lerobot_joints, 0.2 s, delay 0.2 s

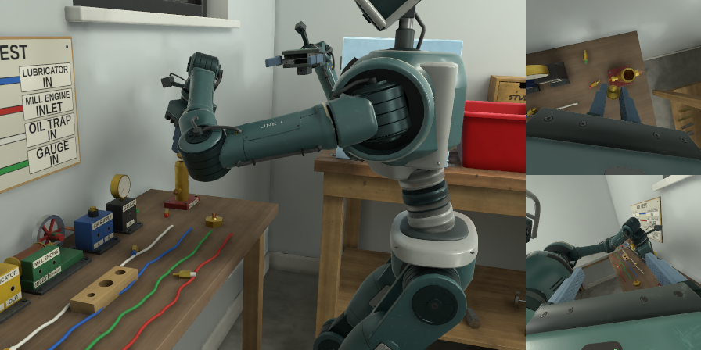R joints 24 42 24 128 -54 80 -16, 323 -201 366, 17 98 -7, 98 -17 -10, 110. L joints 72 18 -58 96 -122 99 40, 526 25 167, 36 -17 -92, -42 -91 0, 23. Torso joints 386. Base. Camera -19 1129 438, 28 -92 -27, -95 -30 2
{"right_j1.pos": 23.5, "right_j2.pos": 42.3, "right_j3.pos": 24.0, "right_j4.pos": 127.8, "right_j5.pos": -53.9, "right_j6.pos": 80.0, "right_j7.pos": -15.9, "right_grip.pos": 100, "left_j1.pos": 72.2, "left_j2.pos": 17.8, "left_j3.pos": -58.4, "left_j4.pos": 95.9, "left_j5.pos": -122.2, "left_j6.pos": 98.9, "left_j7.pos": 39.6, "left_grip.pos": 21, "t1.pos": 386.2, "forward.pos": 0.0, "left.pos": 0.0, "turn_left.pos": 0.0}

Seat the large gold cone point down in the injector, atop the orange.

{"right_j1.pos": 23.5, "right_j2.pos": 42.3, "right_j3.pos": 24.0, "right_j4.pos": 127.8, "right_j5.pos": -53.9, "right_j6.pos": 80.0, "right_j7.pos": -15.9, "right_grip.pos": 100, "left_j1.pos": 73.3, "left_j2.pos": 12.3, "left_j3.pos": -60.4, "left_j4.pos": 90.9, "left_j5.pos": -123.8, "left_j6.pos": 96.7, "left_j7.pos": 39.1, "left_grip.pos": 15, "t1.pos": 386.2, "forward.pos": -0.1, "left.pos": -0.3, "turn_left.pos": 0.0}
